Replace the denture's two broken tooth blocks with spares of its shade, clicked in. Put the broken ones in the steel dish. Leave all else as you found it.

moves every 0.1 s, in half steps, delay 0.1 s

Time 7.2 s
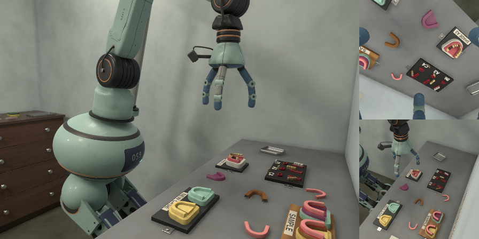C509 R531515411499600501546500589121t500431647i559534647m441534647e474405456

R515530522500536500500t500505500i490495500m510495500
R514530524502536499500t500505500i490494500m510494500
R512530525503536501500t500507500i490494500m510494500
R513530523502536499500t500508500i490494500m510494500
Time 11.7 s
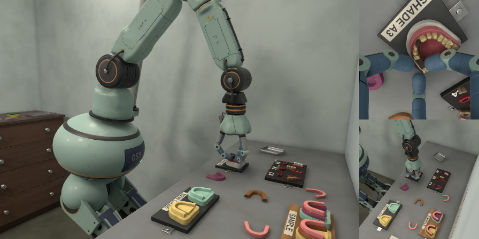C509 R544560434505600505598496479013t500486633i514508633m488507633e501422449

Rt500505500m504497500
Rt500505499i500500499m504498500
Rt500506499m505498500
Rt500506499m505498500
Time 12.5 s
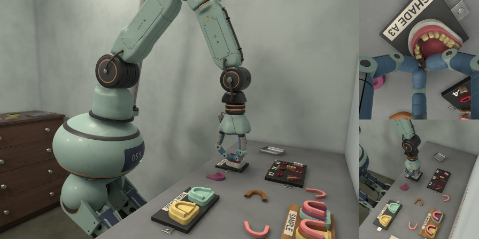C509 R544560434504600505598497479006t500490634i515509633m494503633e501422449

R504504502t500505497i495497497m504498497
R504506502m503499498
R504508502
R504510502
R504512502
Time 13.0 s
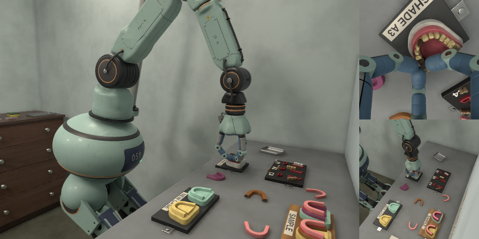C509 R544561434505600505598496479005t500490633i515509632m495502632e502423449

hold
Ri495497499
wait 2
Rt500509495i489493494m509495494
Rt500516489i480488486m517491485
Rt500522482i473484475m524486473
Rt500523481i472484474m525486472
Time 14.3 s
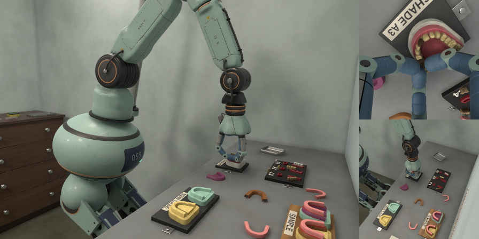C509 R544561434504600504598497479003t500492632i514508632m496502632e502423449

R505498504
R503496505502500499500
hold
R503494505
hold
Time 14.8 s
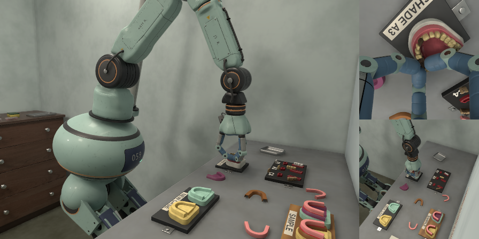C509 R544560434504600504598497479002t500493633i514508633m496502632e501422449

R505492504
R503490505
R503488505
R502486503t500520481i473485472m525487470
R502484503
R501490502t500519482i475486475m524488472
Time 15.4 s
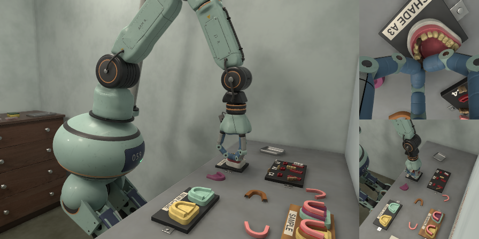C509 R544559434504600505598497479001t500493633i513507632m495501633e500421450

R500494500t500516486i479488481m521490478
R500494500t500515487i480489482m519491480
R500492500
R500492500
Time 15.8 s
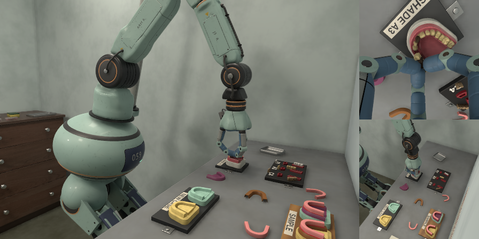C509 R544557434505600505598496479001t500493633i512508633m495501633e499420450

hold
hold
hold
R505492504
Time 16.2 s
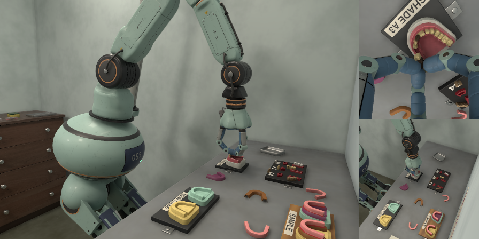C509 R544556434505600505598497479001t500493633i512508632m495501633e499420450

R513486511
R526490524498498501500
R541496539
R555498551499498503500
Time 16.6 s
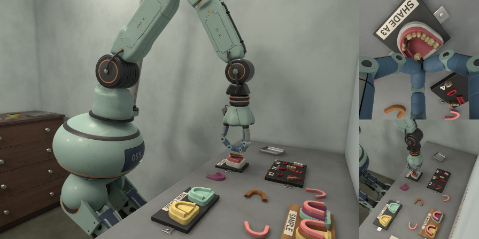C509 R551554441504600504598497480001t500493633i512508632m495501633e500420453

R566498561
R570498566498498501500
R574498568498496501500t500516486i480488481m521490478
R574498568t500515487i481488482m520490480
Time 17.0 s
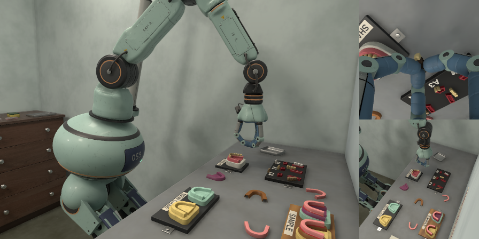C509 R565554454502600503598498482001t500493633i512508632m495501633e507425460

R571498567500496500500
R571498567498496501500
R574500568498496501500
R571506567
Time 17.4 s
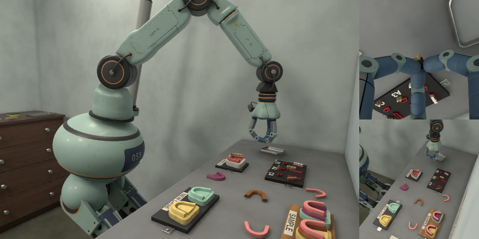C509 R581553468501600501599499485001t500493633i512508632m495501633e516433467

R566512561500498500500t500516486i480488481m521490478
R554524550498498501500
R540534537t500515487i481488482m520490480
R525534523499498498500
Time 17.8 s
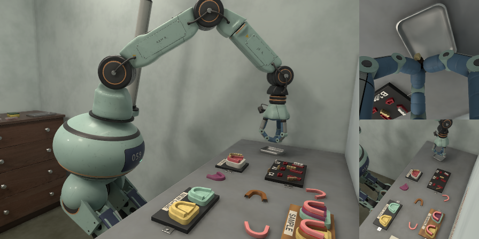C509 R594559480499600500599500486001t500493633i512508632m495501633e524444473

R513526511
R505514504
hold
hold
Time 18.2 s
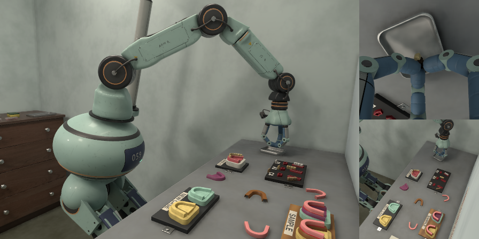C509 R595562481500600500599500487001t500493633i512507632m495501633e526447474

hold
hold
R500510500
R502518499
R502520499
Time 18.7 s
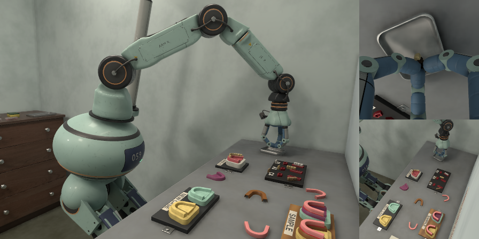C509 R595564481500600500599500486001t500493633i512507632m495501633e526448474

R500516500i481488483m519491481
R500508500t500509491i485491487m513494486
Rt500499497i495496496m501501496
Rt500491500i502500500m492507500
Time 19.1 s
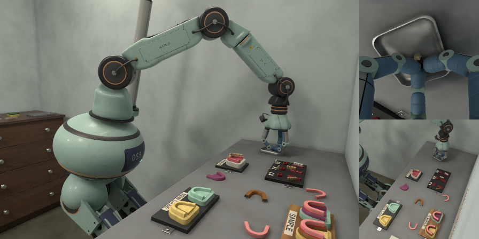C509 R595566481500600500599500487002t500492632i512507632m494501632e527449474

Rt500491501i503501501m491507501
Ri503502501m492507502
hold
Rt500499500i501501500
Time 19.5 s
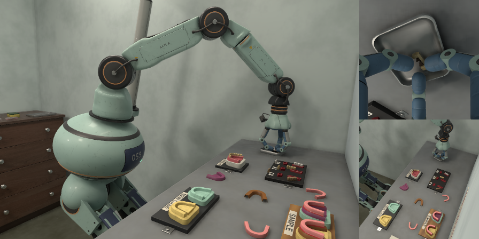C509 R595566481500600500599500487018t500483633i515509633m485509633e527449474

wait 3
R500498500m501500500
R500494500
R500488500
R500484500
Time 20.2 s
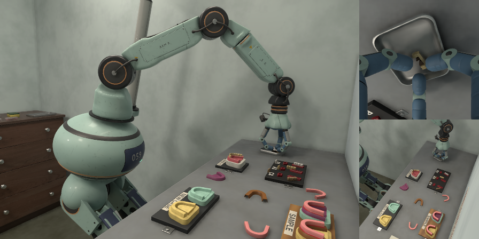C509 R595565481501600500599499486018t500483633i515509633m486509633e526448474

R500488500
hold
hold
hold
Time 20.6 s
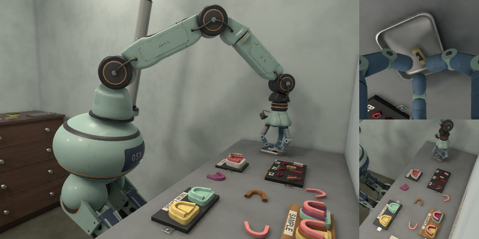C509 R595563481500600500599499487018t500483633i515509633m486509633e526447474

R499488494501498502500t500502499i498499499m502498499
R497474483501494502500t500505497i494497496m506496496
R497466463499486503500t500502499i497498499m503498498
R494462441499480505500t500504498i494497497m506497496
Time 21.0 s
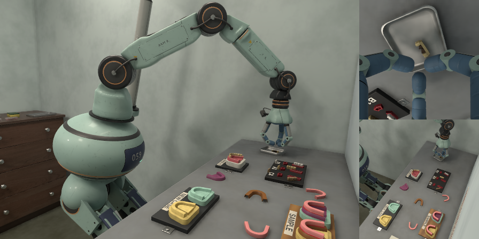C509 R595558477499600500600501492010t500486631i511507630m490506630e525445472

R492470422500472507500t500498502i502501502m497502502
R491480408500468507500
R491490404500466507500
R490498402498466508500
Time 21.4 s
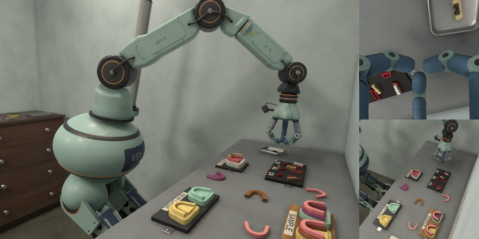C509 R593553458494600499599506515013t500485633i512507632m487507632e523444463

R489504405498466508500
R490506407497466506500
R490512415497470506500
R492520431497476506500
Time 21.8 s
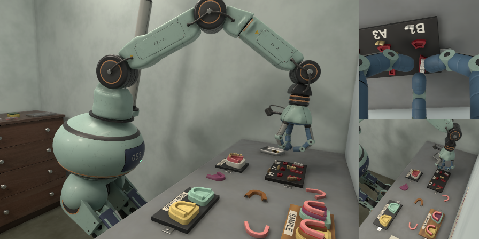C509 R590555437489599496591512539015t500485633i513508632m487508632e524448454

R495524452498482504500
R496522472497490502500
R498512485
hold
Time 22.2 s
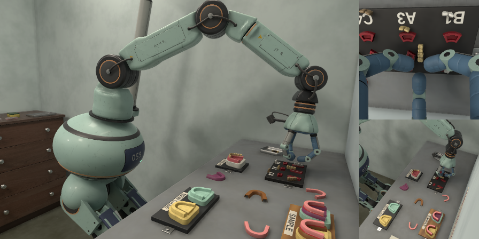C509 R589559430487599493587514547015t500485633i513508632m487508632e525451451

R500500500500500500500
hold
R501502502
R503514501
R503526501
R503530501
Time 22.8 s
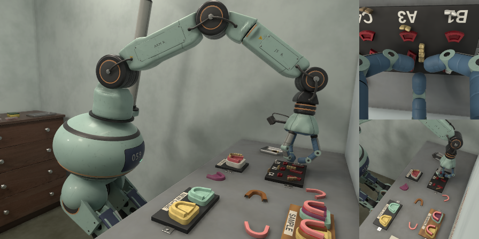C509 R590561430487599493587514547015t500485633i513508632m487508632e526453451

R503524501
R500514500
hold
hold
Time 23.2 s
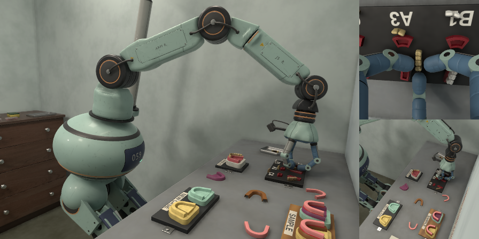C509 R590565430487599493587514547015t500485633i513508632m487508632e527455451

Rt500505500i496498501m504498501
hold
Rt500505500i496497500m504497500
Rt500505500i495497500m505497500
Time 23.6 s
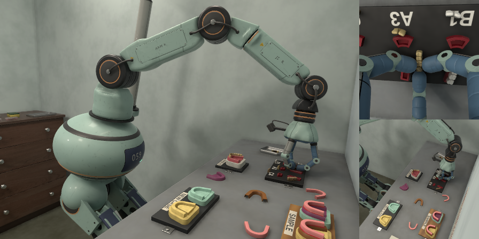C509 R590565430487599493587514547008t500488633i511507634m490506633e527455451

Rt500501499i498498498m502499498
Rt500503497i495496496m504498497
hold
Rm502499498
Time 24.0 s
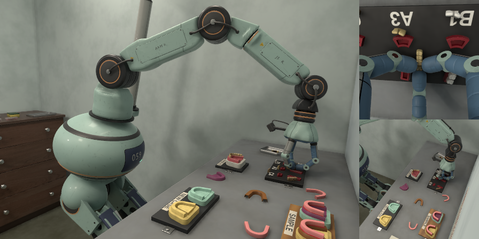C509 R590565430487599493587514547006t500488633i510507634m491505633e527455451

Ri496496496
hold
hold
R500498500
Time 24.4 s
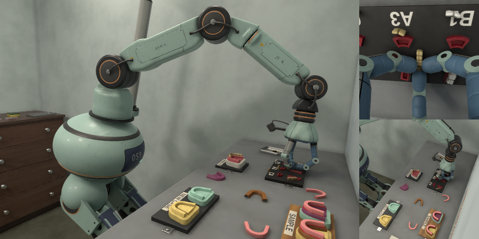C509 R590565430487599493587514547006t500488633i510507633m491505632e527455451

R500494500
R500490500
R500486500
R500484500
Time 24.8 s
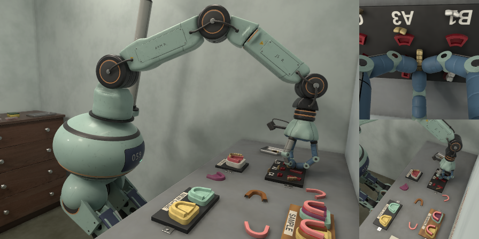C509 R590563430487599493587514547006t500488633i510507633m491505632e526454451

R500486500
R500492500
hold
hold
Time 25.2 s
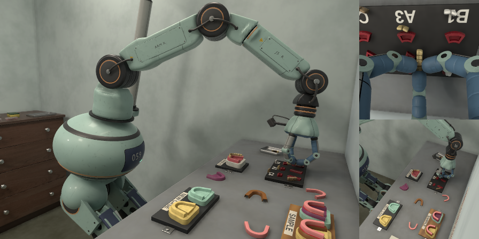C509 R590561430487599493587514547006t500488633i510507633m491505632e526453451

R489490502i497495496m501499500
R474478503502502499500
R456470504503506498500
R439470506504508500500
